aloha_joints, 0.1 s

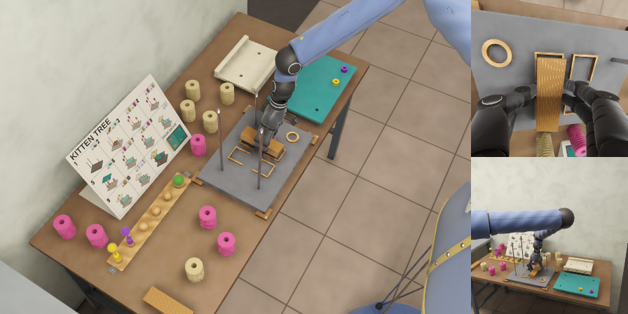R joints 87 58 -120 99 -48 -3 48, 716 -417 78, 10 17 -98, 16 97 18, 42, tips 0 -32 176, 15 32 178, -15 32 178. Torso joints 788. Base. Camera 425 587 1501, 22 -52 -83, -93 -37 -1
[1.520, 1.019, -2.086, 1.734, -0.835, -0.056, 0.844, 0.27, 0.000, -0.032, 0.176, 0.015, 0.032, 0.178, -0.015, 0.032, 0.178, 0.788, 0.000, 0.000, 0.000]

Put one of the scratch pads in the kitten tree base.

[1.508, 1.027, -2.085, 1.732, -0.818, -0.055, 0.833, 0.17, 0.000, -0.013, 0.170, 0.015, 0.016, 0.174, -0.015, 0.016, 0.174, 0.788, 0.000, 0.000, 0.000]
